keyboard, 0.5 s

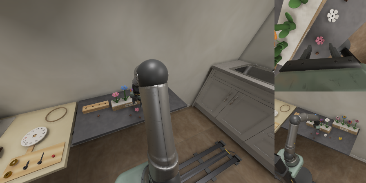R 1 580 540, 0 100 0, 88 0 -47, 60. Base. Camera 665, 0 63 78, 100 0 0

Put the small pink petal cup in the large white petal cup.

> f7
